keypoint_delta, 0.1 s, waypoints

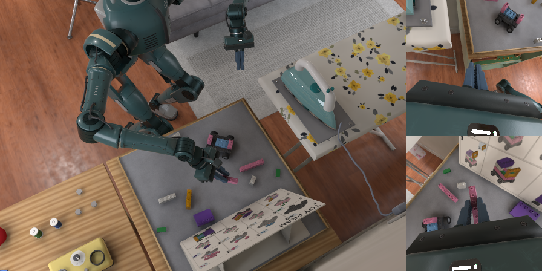R 90 1277 460, 65 74 -17, -25 0 -97, 15. L 162 1263 917, 11 75 -65, -99 1 -15, 3. Base. Camera 1391, 1 90 44, 100 -1 0

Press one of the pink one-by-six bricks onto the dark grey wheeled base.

R494499548496501487504501515 L499500499496501500505501501 B499500500
